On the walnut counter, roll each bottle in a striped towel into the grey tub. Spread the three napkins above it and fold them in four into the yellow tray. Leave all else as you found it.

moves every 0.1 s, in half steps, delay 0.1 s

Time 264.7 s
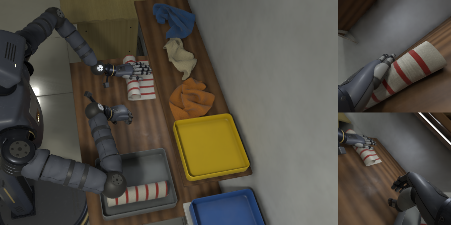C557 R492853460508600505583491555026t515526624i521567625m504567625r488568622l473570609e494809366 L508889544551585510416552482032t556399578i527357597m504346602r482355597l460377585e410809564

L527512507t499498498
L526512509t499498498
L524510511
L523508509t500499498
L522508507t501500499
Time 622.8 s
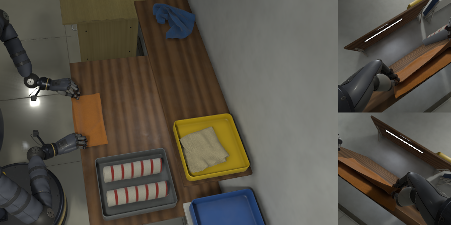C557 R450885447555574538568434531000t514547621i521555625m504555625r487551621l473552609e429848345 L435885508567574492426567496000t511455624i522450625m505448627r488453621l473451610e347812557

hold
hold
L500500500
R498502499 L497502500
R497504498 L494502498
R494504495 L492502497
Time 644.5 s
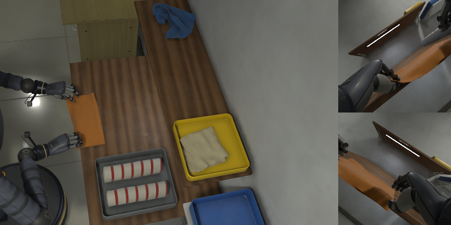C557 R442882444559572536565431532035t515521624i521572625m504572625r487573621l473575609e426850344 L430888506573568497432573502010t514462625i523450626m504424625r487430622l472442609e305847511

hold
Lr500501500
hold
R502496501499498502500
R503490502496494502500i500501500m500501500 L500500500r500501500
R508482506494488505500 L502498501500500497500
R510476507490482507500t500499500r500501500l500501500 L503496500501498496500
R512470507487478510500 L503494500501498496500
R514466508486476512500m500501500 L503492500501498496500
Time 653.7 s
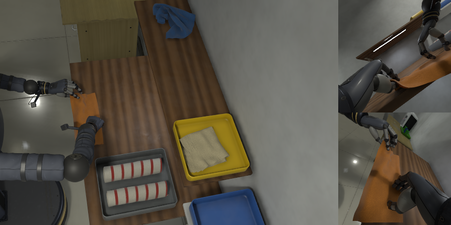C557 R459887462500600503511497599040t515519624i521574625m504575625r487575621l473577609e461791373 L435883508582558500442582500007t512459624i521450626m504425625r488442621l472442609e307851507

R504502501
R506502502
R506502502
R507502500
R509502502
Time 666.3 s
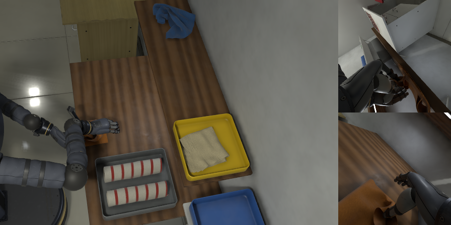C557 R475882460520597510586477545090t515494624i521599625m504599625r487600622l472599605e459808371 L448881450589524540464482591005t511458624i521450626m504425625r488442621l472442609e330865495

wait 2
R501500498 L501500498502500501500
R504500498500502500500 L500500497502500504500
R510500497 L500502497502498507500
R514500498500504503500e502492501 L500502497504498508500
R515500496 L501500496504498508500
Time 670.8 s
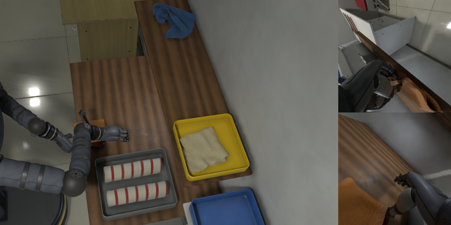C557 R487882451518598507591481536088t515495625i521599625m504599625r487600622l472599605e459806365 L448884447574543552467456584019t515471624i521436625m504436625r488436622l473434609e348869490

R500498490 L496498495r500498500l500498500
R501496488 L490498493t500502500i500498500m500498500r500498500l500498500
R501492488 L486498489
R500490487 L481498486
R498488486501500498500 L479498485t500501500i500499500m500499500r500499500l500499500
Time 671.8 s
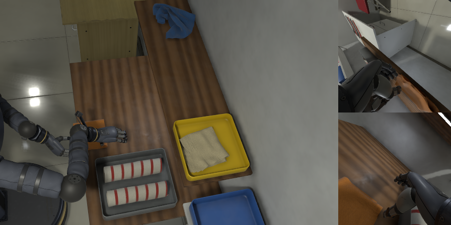C557 R484872446522597509590476536089t515495625i521599625m504599625r487600622l472599605e459800358 L438882441574543552467457584028t515475624i521432625m504432625r488431622l473429609e340868486

R484458498502500494500 L470494487
R487468498501500496500 L477494491
R491480498 L484496495
R497490500501500498500 L491498498
hold
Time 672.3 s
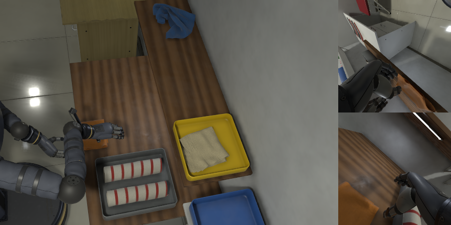C557 R482865446526596511589472536089t515495625i521599625m504599625r487600622l472599605e459798356 L433881439574543552467457584029t515475624i521431625m504431625r488431622l473429609e336868486

hold
R498500499 L500500500497500500500t500501500l500499500
R496500499i500499500r501499500 L499498504494498501500i500499500m500499500r500499500
R491500498501498498500t500501500m500499500 L498498509488496499500
R486500499501496496500t500502500i500498500m500498500r500498500l500498501 L496496512483496500500t500502500i500499500m500499500r500499500l500499500
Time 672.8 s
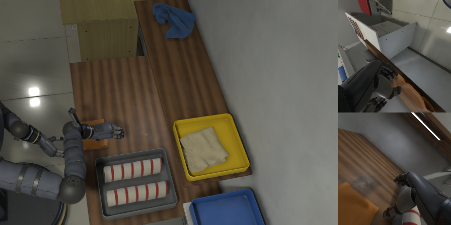C557 R481865445526596511589471536088t515495625i521598625m504599625r488599622l472599605e459798356 L432881440573546551466460585030t515475624i521430625m504430625r488430622l473428609e335868487

R484500498502496494500t500505501i500497501r500498500 L495494516478494499500
R481500499505494494500t500502500i500498500m500497500r500497500l500498501e499502492 L495494521474490498500i500498500m500499500r500499500l500498500
R480500497505494494500t500504500i500498500m500499500 L493494522470490497500
R478498496503494492500t500510501i499495500m500497500r500497500l500498501 L493494522468490499500t501501500m500498500r500498500
R478498496503494492500t500499500i500501500m500499500 L495494524468490499500
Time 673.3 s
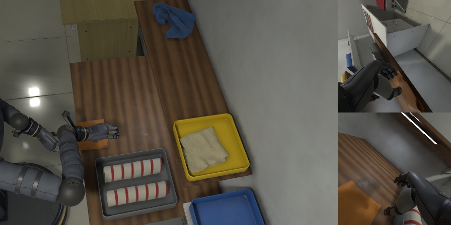C557 R476865445531594515585465539077t515502625i521594626m504596625r488596622l472597606e459800354 L431880444570557543459483589034t515477624i521428625m504429625r488428622l473426609e329865493

R480500497503494492500t500505500i500497500m500496500r500497500l500498501 L495494524468490499500t500502500i500499500l499499500
R480502497503494492500t500497499i500499500m500498500 L494494525468490499500
R478500496503494492500t500501500r500497500l500498501 L494494525470490497500t500502500i500498500m500499500r500499500l500498500
R478498496503494492500t500510500i500494500m500496500 L495494524470490497500
R478500496505494494500t500499500i500501500m500499500r500498500l500497501e498504496 L495494524468488499500t500502500m500498500r500498500
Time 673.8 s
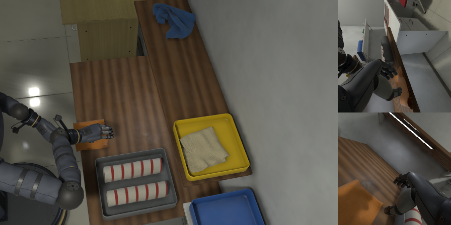C557 R471864444537591520580458543070t515505625i521590626m504592625r488592621l472594608e458803352 L429878450567567532451509586038t515479624i521426625m504427625r488427622l473424609e322861500

R478504496505494494500t500504500i500498500m500498500 L495496524468488499500t500501500l500499500
R477506498503494492500t500497499m500498500r500498500l500498501 L497498525470490497500t500502500i500499500r500498500l500499500
R474508498503494492500t500504500 L499498524470490497500t500501500
R471512499505496494500t500498499m500497500r500497500l500498501 L504500525470490497500t500502500i500498500m500498500l500498500
R468516499506496492500t500502500m500499500 L508504523468490499500
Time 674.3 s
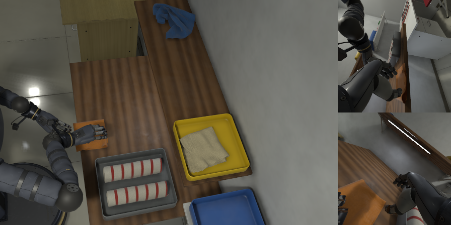C557 R464866444542587525575451545065t515508625i521589626m504588625r488589621l472591609e457806351 L429878456566573518443534575041t515481624i521425625m503425625r488424622l473423609e315856505

R466520499506496492500t501510500i500495500m500497500r500497500l500498500e496526509 L509506524470490500500t500502500i500498500r500498499l500498500
R466522499504496491500t500501500i500497500 L509506524471490499500
R467522501506496489500t500501500i500501500r500498500l500498500 L509506524470490497500t500502500m501498500r500498500l500499500
R466522499507496490500t500496499i500499499m500498500 L509506524468490499500i499499500
R467522498506496492500t500500499i500497500m500497500r500498500l500498500 L511506523468490499500i499498500m500498500r500499500l500498500
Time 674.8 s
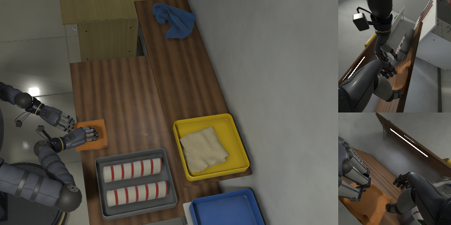C557 R456871444548582531569443545060t515511625i521587626m504586625r488586621l472588609e455813354 L431879461566575504438552559046t515484624i521423625m504423625r487422622l473421609e313854508

R467520498506496492500t500505500i500498500m500498500l500498500 L511506523470488497500r500499500
R466520499507496490500t500502500i500497500m500498500r500497500l500498500 L511506523470488497500t500502500i500498500m500499500r500498500
R466522499507496490500t500505500i500497500e476548495 L511506523468490499500
R467524501506496492500t500499500m500498500r500498500l500498500e469554485 L509508524470490500500m500499500l500499500
R471524499503496492500t500503500e472544487 L509510522474492498500m500499500
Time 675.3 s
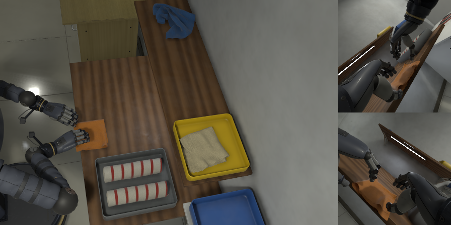C557 R448876444553576538562435544053t515514624i521582626m504582625r488582621l473585609e451824354 L434881467567573488434566535050t514486624i521421625m504421625r487420622l473419609e312853509

R477524498505496494500t500499500m500499500r500499500e476536492 L508512516477492498500t501501500i500499500m500499500r500499500l500499500
R483526500504498495500i500499500m500499500e481530496 L509514514483494500500
R490528500502498497500e486522502 L509516512488496499500
R497528500 L508520506496498499500
R502530501 L506522502
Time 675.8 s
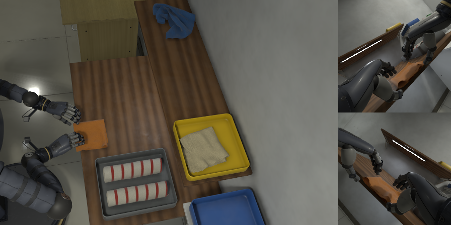C557 R443884444555572541558431543052t515514624i521580626m504581625r488582621l473583609e445834353 L436885471569570480433572520051t515486624i521420625m504420625r487419622l473418609e314853510

R502526501500500500500 L507518500
R502520501e488514496 L504514501500500500500
R502512501e486514489 L503510500
R501508498e487512488 L502506501
R501504498e493506492
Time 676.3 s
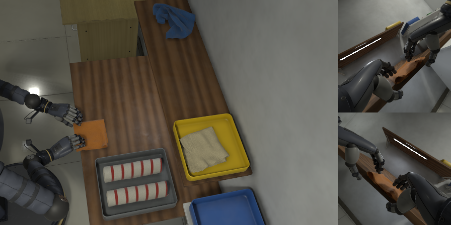C557 R443888444555572541558431543052t515514624i521580626m504581625r488581621l473583609e442837351 L438889471569570480433572520051t515486624i521420625m504420625r487419622l473418609e315854510

hold
hold
R506502502m500499500r500499500l500499500 L503504500
R510506503t500501500i500499500r500498500l500498500 L506508499t500499500r500501500l499501500
R512510504t500505500i500497500m500499500 L509510502t500494500i500503500m500502500
R512514504t500503500m500497500r500497500l500498500 L509512502t500497500r500503500l500502500
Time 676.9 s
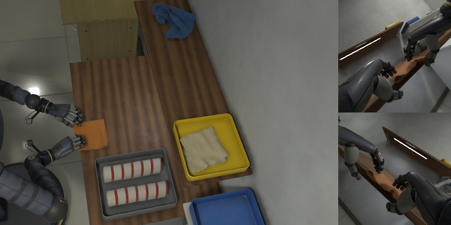C557 R445890444555572541558431543051t515514624i521580626m504580625r488580622l473582609e442837351 L438890471569570480433572520051t515486624i521420625m504420625r487420622l473418609e317855510

R508514503t500506500i500496500 L506514502t500494500i500503500m500502500r500506500l500506500
R503512502t500502500m500497500r500497500l500497500 L503512500t500499500i500503500m500503500r500503500l500502500
R499506502t500504500i500497500r500493500l500493500 Lt500496500m500502500r500505500l500505500
Rt500510498i500494499m500497499r499493500l500493500 L498502496t500489498i500506499m500504499r500504500l500504500
R497498500t499500500i500498500m500499500 Lt500499500i501500500m500501500r500504500l500504500
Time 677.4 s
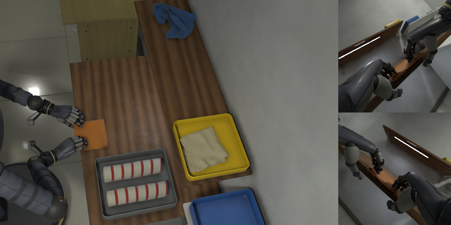C557 R446892445555572541558431543040t516520624i521575626m504576625r488574622l473576609e441838352 L440892471569570480433572520040t515480624i521425625m504423625r487426622l473424609e318856510

R497496500t500506499i500495499m500497500r500497500l500496500 L497498498t500494499i500504500m500504500r500504500l500503500
R497496500t500499501i500497500r500499500l500499500 L497496498t500501501i500502501m500503500r500502500
R499496502t500502501i500495500m500495500r500497500l500497500 L498494496t500498501i500504501m500505500r500504500l500504500
R499496502t500502500m500495500 L500494497i500505500m500505500
R496494502t500504500i500495500m500495500r500495500l500495500 L500494497t500496500i500507500m500505500r500505500l500505500
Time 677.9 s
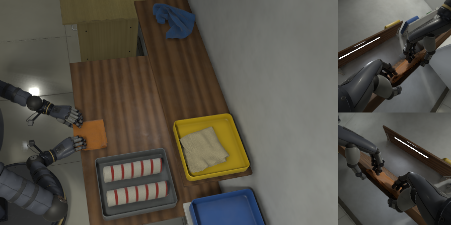C557 R446891445555572541558431543030t515525624i521569625m504571625r487569622l473571609e441838352 L439892470569570480433572520031t515475625i521429626m504428625r487432622l473429609e317856509

R496494502t500504500i500495500m500495500 L500494497m500505500
R499492502t500503500i500495500m500495500r500495500l500495500 L500494497t500495500i500506500m500505500r500505500l500505500
R499492502t500504500i500495500m500495500 L500492497t500496500m500505500
R500492503i500495500m500495500r500495500l500495500 L501492498t499496500i500506500m500506500r500505500l500505500
R499492502t500504500i500496500m500495500 L501492498t499496500m500506500
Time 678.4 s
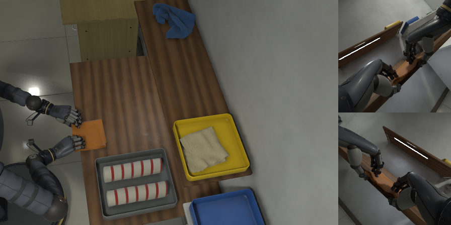C557 R445890446555572541558431543017t515531624i521562626m504563625r487562622l473564609e441838352 L439890470569570480433572520017t516469625i521438626m504436626r487438622l473436609e317856509

R499490502t500504500i500494500m500495500r500495500l500495500 L501490498t500495500i500506500m500506500r500505500l500505500
R499490502t500504500m500495500 L500490497t500495500m500506500
R499492502t499504500e506494505 L498492499t501490497i500507498m500503499r500507500l500507500
R498496499t500505499i500496499r500494500l500494500 L498496499t502481493i499512495m500506497r500507500l500507500
Rt501514495i500491497m500496498r500493500l500493500 L500498500t502484494i499511496
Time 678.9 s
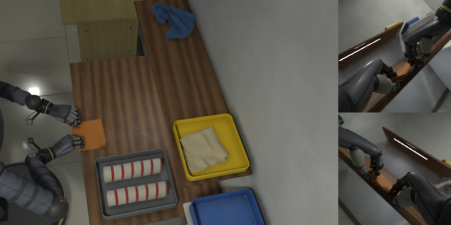C557 R445888446555572541558431543005t515536624i521556626m504556625r487557622l473559609e442837352 L439888469569570480433572520003t515462624i521445626m504443626r487445622l472443610e316856508

R500500500t502519493i499488496m500495498 Lt501489496i499508497m500504498
Rt502518493m500495498 Lt502487495i500509497
Rt502521491i499486494m500494498 Lt503479491i499513495m500506498
Rt503522490i500484493r500499500l500499500 Lt503477490i499515494m501507497
Rm501494497
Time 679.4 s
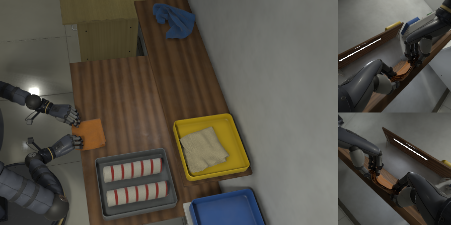C557 R445887446555572541558431543000t515540623i521555626m504554625r487550622l473552609e442837353 L439887469569570480433572520000t515460624i520445626m504444625r487450622l473448609e316855508

R498502499500500500500t502522490i498484494r500499500l500499500 Lr500501500l500501500
Lm500507497
R500500500m500494497
Rt502522490r500499500
hold
Rl500499500 Lt503477490
Rm500493497
hold
R503500500 L500498500i499516494
